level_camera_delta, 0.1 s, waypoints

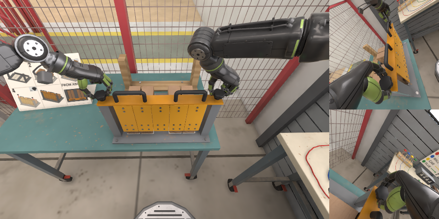R 206 379 402, 1 100 0, 100 -1 6, 38, tips 15 21 124, 24 74 125, 7 75 126, -11 43 56, -22 42 51. L -244 381 393, 0 100 2, -89 0 -45, 38, tips 15 -21 124, 24 -74 125, 7 -75 125, -10 -43 56, -22 -41 51. Base. Head 0 50. Camera 684, 0 77 64, 100 0 0

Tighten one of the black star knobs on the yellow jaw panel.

R500499500500492500499t500498500i500501500m500501500r500500500l501499502 L500499500500492499499t500501500i500498500m500499500r500500500l501501501 B500500500 E503499
